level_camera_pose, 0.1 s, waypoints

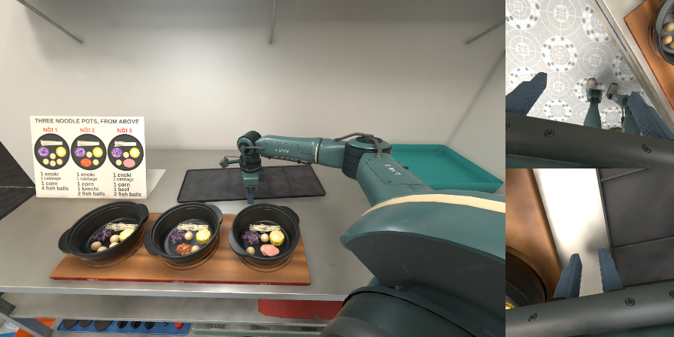R -9 484 516, -1 100 -5, -6 5 100, 24. L -499 284 128, 0 100 0, 79 0 62, 110. Base. Head -38 35. Camera 526, 0 57 82, 100 0 0
R498621379499600495494505600024 L375571282500600500579500562110 B500500500 E500500

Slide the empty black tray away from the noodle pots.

R498627380499600496495503600024 E502501
